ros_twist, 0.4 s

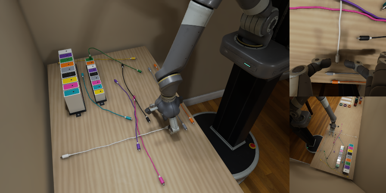R 533 49 32, -7 1 -100, -17 -99 0, 35, tips 0 -30 158, 30 123 158, 0 28 160, -30 124 157. Base. Camera 929 532 813, -35 -62 -70, -87 50 0

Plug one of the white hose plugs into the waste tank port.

twist: {linear: {x: 0.005, y: 0.001, z: -0.058}, angular: {x: -0.01, y: -0.01, z: -0.02}}
gripper: {position: 0.021}
thumb: {thumb_x: 0.000, thumb_y: 0.006, thumb_z: 0.000}
index: {index_x: 0.000, index_y: 0.000, index_z: 0.000}
middle: {middle_x: 0.000, middle_y: -0.013, middle_z: 0.000}
ring: {ring_x: 0.000, ring_y: 0.000, ring_z: 0.000}
cmd_vel: {linear: {x: 0.000, y: 0.000}, angular: {z: 0.000}}
